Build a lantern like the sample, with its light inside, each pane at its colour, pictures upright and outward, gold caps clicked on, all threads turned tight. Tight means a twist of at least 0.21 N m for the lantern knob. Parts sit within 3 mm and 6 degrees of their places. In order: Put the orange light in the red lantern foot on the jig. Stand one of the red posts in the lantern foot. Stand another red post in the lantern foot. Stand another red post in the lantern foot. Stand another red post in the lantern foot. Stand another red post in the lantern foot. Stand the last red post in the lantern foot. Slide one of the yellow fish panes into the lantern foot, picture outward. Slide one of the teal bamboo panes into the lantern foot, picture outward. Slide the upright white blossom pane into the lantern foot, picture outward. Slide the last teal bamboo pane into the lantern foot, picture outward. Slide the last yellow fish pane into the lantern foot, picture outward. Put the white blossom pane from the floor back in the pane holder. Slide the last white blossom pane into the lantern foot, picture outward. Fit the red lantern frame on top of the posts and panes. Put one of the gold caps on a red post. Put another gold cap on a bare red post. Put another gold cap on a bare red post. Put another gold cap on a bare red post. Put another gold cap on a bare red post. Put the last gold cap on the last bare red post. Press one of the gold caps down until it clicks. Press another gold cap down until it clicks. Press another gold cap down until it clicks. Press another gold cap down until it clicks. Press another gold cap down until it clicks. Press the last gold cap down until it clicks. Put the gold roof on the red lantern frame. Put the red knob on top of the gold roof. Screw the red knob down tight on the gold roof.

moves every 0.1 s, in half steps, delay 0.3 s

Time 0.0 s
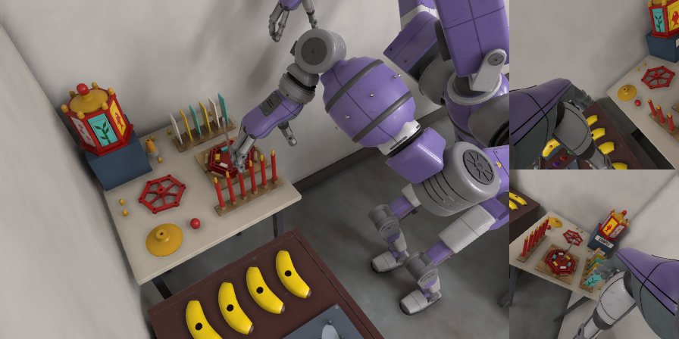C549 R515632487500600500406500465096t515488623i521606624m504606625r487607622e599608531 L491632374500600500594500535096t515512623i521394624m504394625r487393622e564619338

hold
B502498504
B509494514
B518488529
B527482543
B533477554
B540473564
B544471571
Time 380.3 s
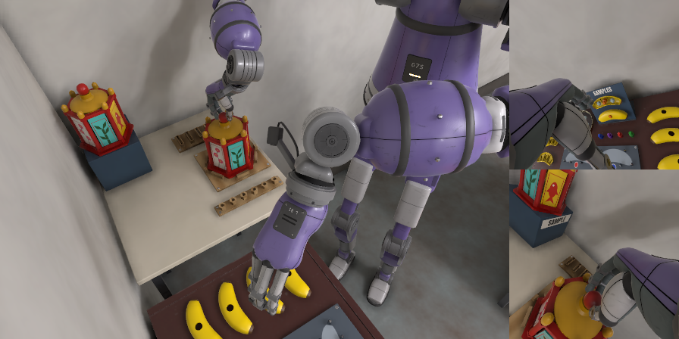C549 R461665441499600500432500573018t506530623i525561625m506565625r490541558e475597494 L495632311500600500558500581096t515512623i521394624m504394625r487393622e585581335

R498498499498480499500t495499499i500498499m500504501
R498498499500476500500t496499499i500499499m500504500
R500498500500484500500t499499499i500501499m500504500
R500496500500494500500t501494500i500505500m500506500r500500501
R500486500t506488501i500512500m500511500r500500504
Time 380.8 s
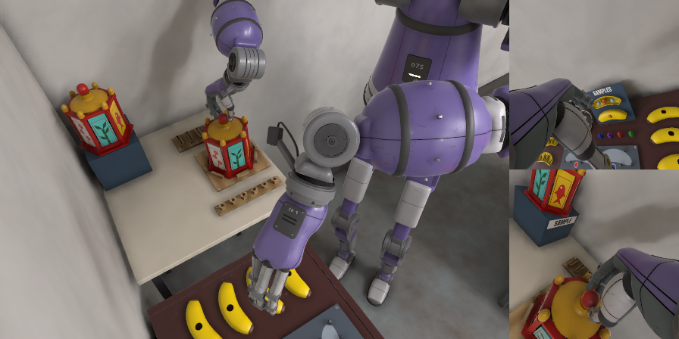C549 R461665441500600499425500567022t506528623i525564625m506565625r490540558e475595496 L494632311500600500558500581096t515512623i521394624m504394625r487393622e585581335

R500472500t507485502i499517501m500515501r500500505
R502466501t506484501i499519500m500517500r500500505
R500462500t504487500i499515500m500514500r500500504
R500442500500502500500t503491500m500507500
R500426500m500502500
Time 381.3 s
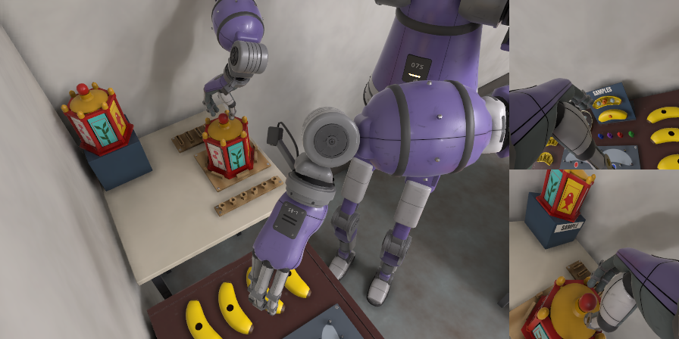C549 R461662441500600499421500561045t510517624i525575625m506578625r490540562e475592497 L494632311500600500558500581096t515512623i521394624m504394625r487393622e585581335

R500438500500502500500
R500462500
R500476500501502498500
R500478500
R500476500500502500500
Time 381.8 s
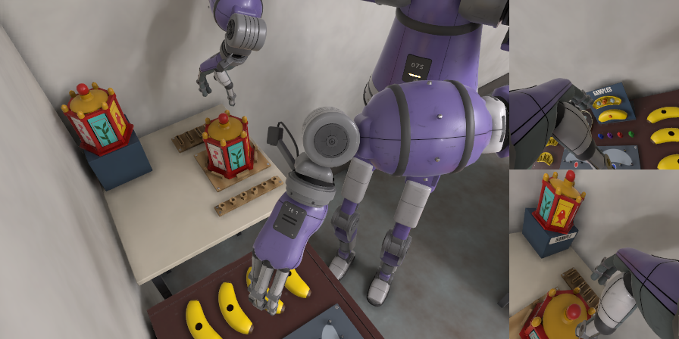C549 R461646441499600499421500562072t515503624i524590625m506590625r490540566e476586499 L495632311500600500558500581096t515512623i521394624m504394625r487393622e585581335

R500474500
R500476500
R500476500
R499476502500502500500
R499474502e500496500
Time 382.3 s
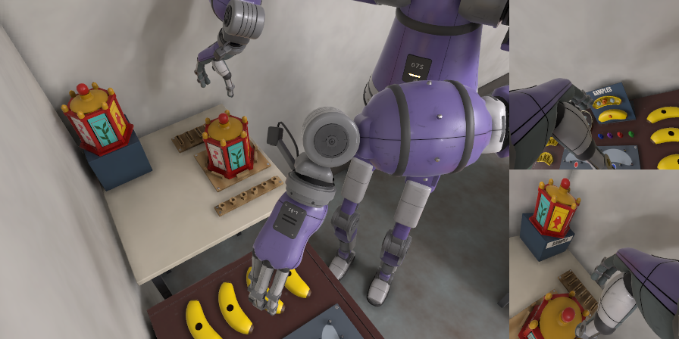C549 R461640441500600499422500563072t515503624i524590625m506590625r490540566e476584500 L495632311500600500558500581096t515512623i521394624m504394625r487393622e585581335

R498474499e499476497 Le500502500
R499474497e500466496
R501470498e500458494
R500462494500500500500e498454495
R502466496e500462494
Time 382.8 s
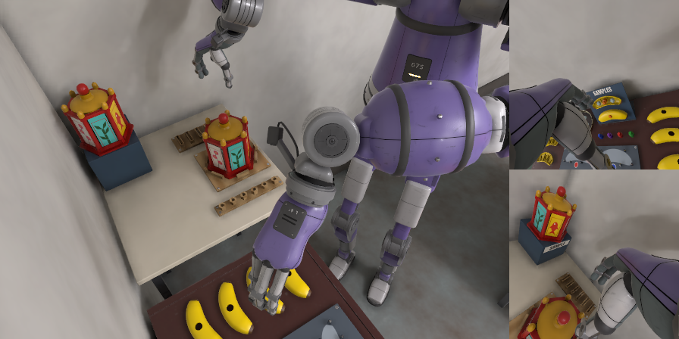C549 R461633442500600499423500564072t515503624i524590625m506590625r490540566e477582500 L495632311500600500558500581096t515512623i521394624m504394625r487393622e585581335

R501472498500502500500e502464496
R498452499500502500500e510442498
R497424501500504500500e523406497
R500400500500504500500e540380497
R503392499500504500500e556374495
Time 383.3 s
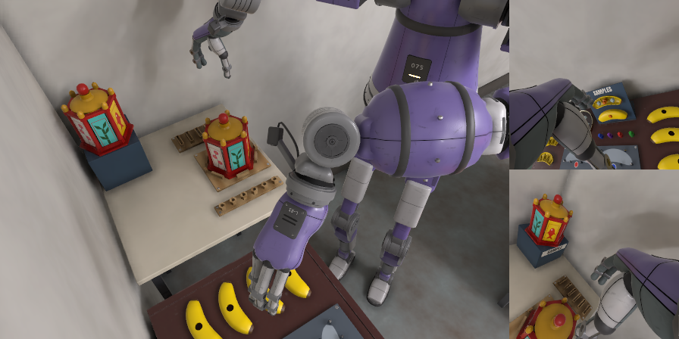C549 R461625441500600500424500565072t515503624i524590625m506590625r490540566e477572499 L495632311499600500558501582096t515512623i521394624m504394625r487393622e585581335

R503402499500506500500e562386491
R501414498500506500500e563402489
R500466500500504500500e546432484
R500540500500504500500e510474480
R498594499501506498500
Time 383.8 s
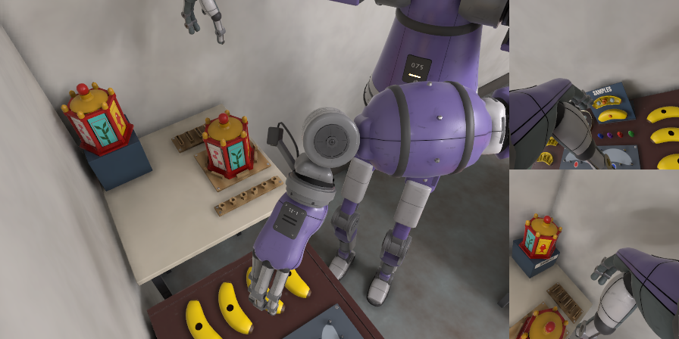C549 R461601441499600500426500568072t515503624i524590625m506590625r490540566e488543498 L495632311500600500558500581096t515512623i521394624m504394625r487393622e585582335

R498608499501506498500
R498604499500504500500
R502608501499504502500
R502596501499504502500e454554476
R500580500500504500500
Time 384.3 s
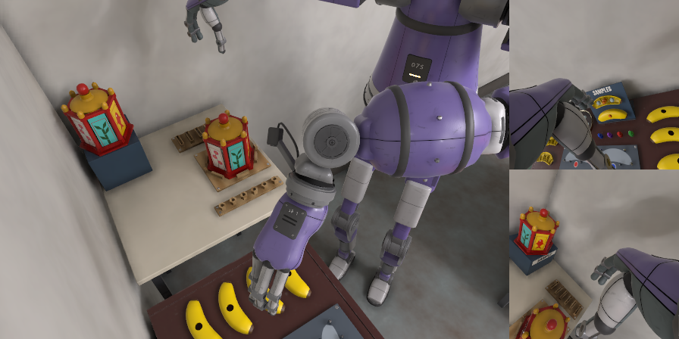C549 R461612441500600500430500571072t515503624i524590625m506590625r490540566e489537492 L494632311500600500558500581096t515512623i521394624m504394625r487393622e585582335

R499554502
R500524500
hold
hold
hold
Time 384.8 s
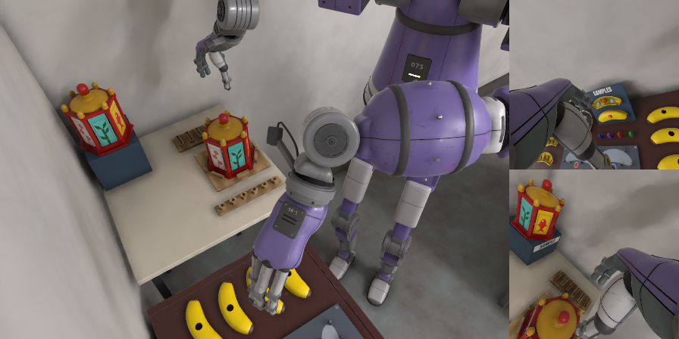C549 R461635441500600501432499574072t515503624i524590625m506590625r490540566e479548486 L494632311500600500558500581096t515512623i521394624m504394625r487393622e585581335

hold
R491510496494478498500
R482520490490454498500
R478528486487436495500e518512551
R476532484488428493500e525496545
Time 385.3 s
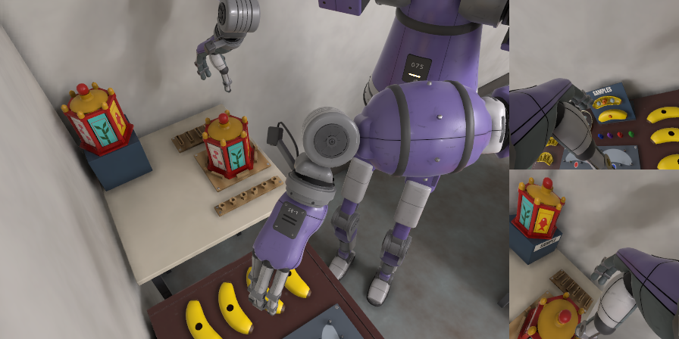C549 R461635441500600500432500573072t515503624i524590625m506590625r490540566e478549486 L494632311500600500558500581096t515512623i521394624m504394625r487393622e585581335

R473534482488424493500e526488537
R473534482489424491500e522488526
R471532481489426489500e514490514
R471534481491426485500
R474530485495432487500
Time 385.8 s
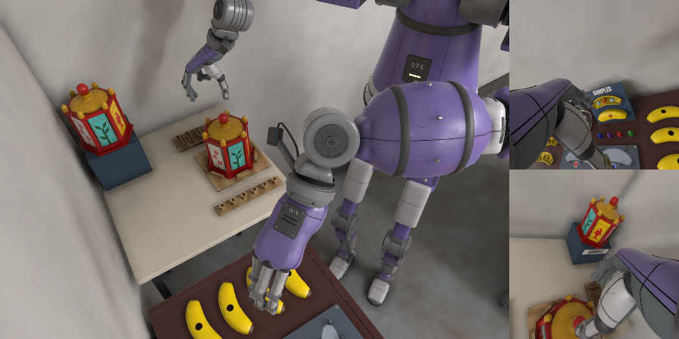C549 R455644436509599492402511518072t515503624i524590625m506590625r490540566e483550497 L495632311500600500558500581096t515512623i521394624m504394625r487393622e585582335

R476526486496438488500
R478526484496444488500
R478522484497452492500
R481518488500458496500e482562527
R485518489500460494500e486598559
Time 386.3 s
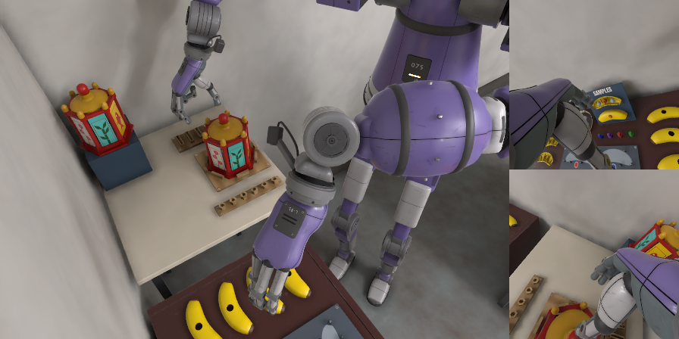C549 R449652432526596498413523456072t515503624i524590625m506590625r490540566e483548494 L495632311500600500558500582096t515512623i521394624m504394625r487393622e585581335

R489522491499456491500e484614548
R489526489502452490500e483614525
R488524486503450493500e489634515
R487528490505450493500e498672504
R486528492506448492500e503670473
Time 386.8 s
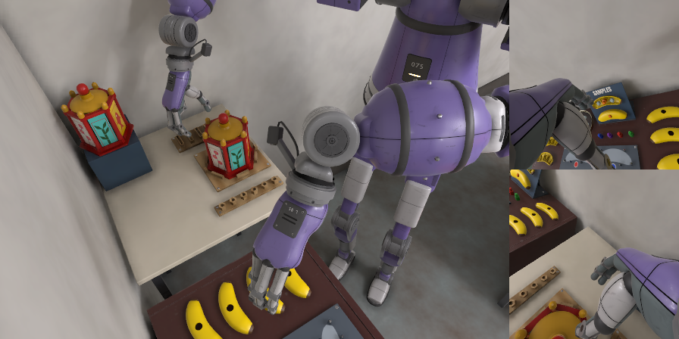C549 R445658430532594509439528426072t515503624i524590625m506590625r490540566e478565498 L495632312500600500558500581096t515512623i521394624m504394625r487393622e585582335

R492538494508444490500
R494542484510434491500
R495544485512426492500
R498544490514424493500
R500546496515424495500
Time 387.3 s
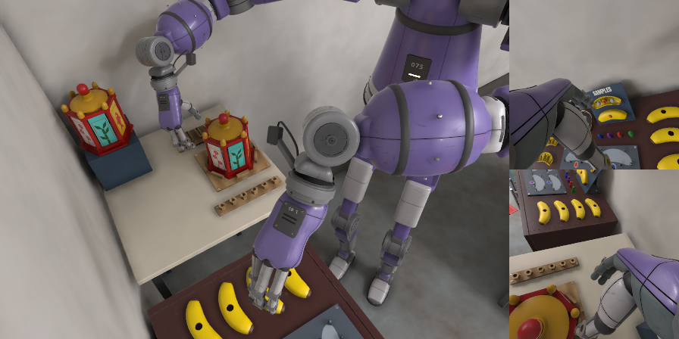C549 R442666428530591529484535408072t515503624i524590625m506590625r490540566e476604494 L494632312500600500558500581096t515512623i521394624m504394625r487393622e585582335

R503546499516426498500
R507542503515432500500
R514526514509456499500
R517510527
R512500524500498500500
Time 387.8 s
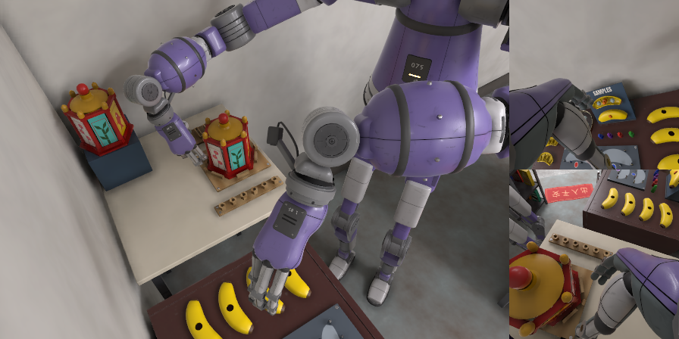C549 R441677427506584554546545424072t515503624i524590625m506590625r490540566e474617471 L495632311500600500558500581096t515512623i521394624m504394625r487393622e585581335

hold
hold
R501500498
R501500498
R494500489
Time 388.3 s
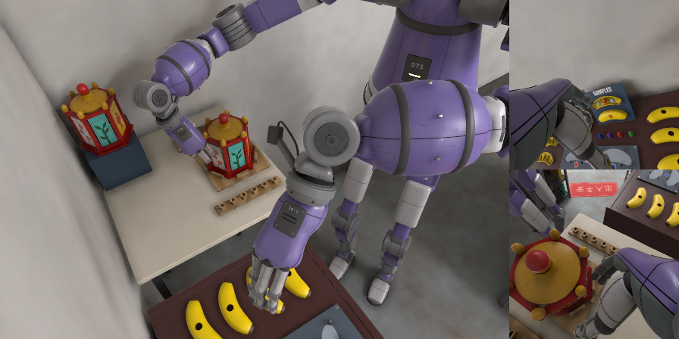C549 R443680431499582557556547432072t515503624i524590625m506590625r490540566e474618472 L495632312500600500558500581096t515512623i521394624m504394625r487393622e585581335

R485498479
R483472478
R485442483
R482418492493510501500
R472406499482520501500
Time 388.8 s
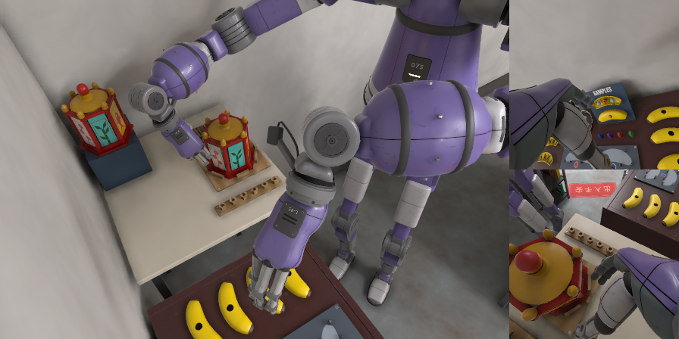C549 R441679428499582557556547432072t515503624i524590625m506590625r490540566e474618469 L495632311500600500558500581096t515512623i521394624m504394625r487393622e585582335

R460406507471534503500
R453412513462542504500
R458432513468534504500
R468450510481520503500
R481472505493510501500
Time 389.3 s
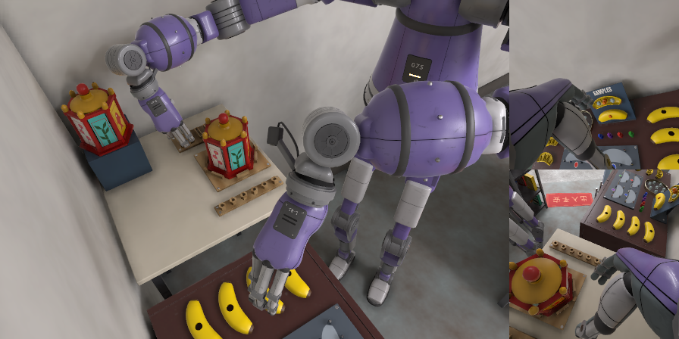C549 R434657427507591542541536416072t515503624i524590625m506590625r490540566e471610472 L495632311500600500558500581096t515512623i521394624m504394625r487393622e585581335

hold
hold
R500502500500500500500
hold
hold
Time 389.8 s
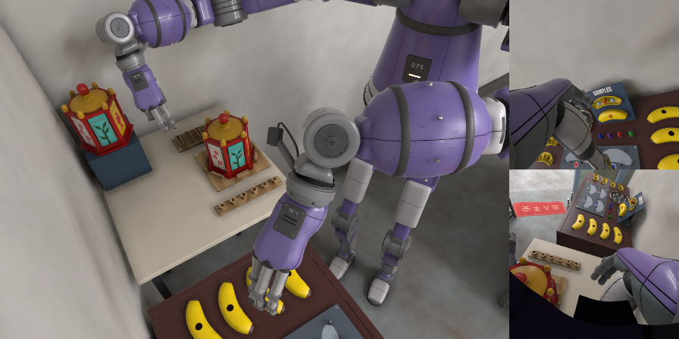C549 R428648428510595529529526408072t515503624i524590625m506590625r490540566e471606478 L495632311500600500558500582096t515512623i521394624m504394625r487393622e585582335

hold
hold
hold
hold
hold
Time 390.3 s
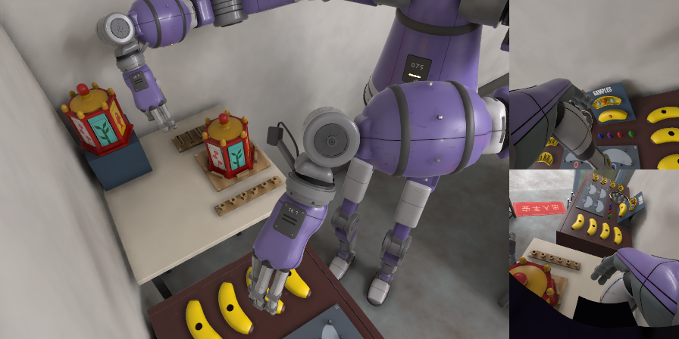C549 R428648428510595529529525408072t515503624i524590625m506590625r490540566e471606478 L495632311500600500558500581096t515512623i521394624m504394625r487393622e585582335

hold
hold
hold
hold
hold
